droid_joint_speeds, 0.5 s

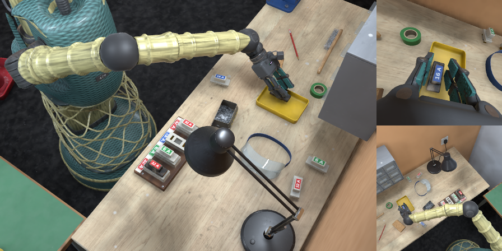R joints 125 -18 64 79 80 56 92, 758 445 941, 72 18 -66, 25 -97 1, 36. Torso joints 449. Camera 1233 -402 2148, -41 34 -85, 66 75 -3

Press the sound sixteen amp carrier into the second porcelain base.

[0.11, 0.09, 0.08, 0.16, 0.03, 0.02, -0.01, 0.65, 0.000]
